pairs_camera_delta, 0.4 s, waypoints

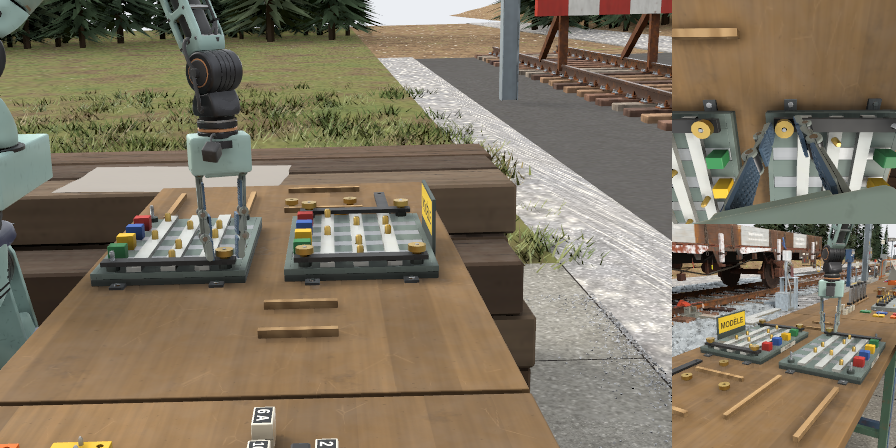R -182 34 1484, 3 97 23, -96 9 -25, 37. Base. Camera 439, -2 -97 -24

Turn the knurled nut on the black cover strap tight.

position x=-1 y=-19 z=-4 rotation rx=+0.0 ry=+0.1 rz=+0.0
